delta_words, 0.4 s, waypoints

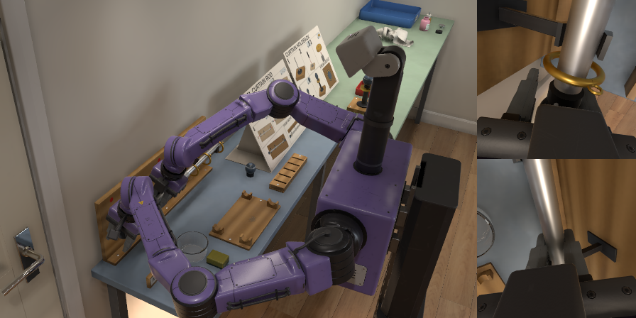R -194 927 1164, -33 93 17, -82 -38 43, 21. L -286 961 1025, -33 93 17, 83 37 -42, 46. Base. Camera 1073, 2 55 83, 100 -4 0

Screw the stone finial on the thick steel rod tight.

R down 2 tipaway 0 close 21 L right 15 up 15 near 10 tipaway 0 close 1 B500500500
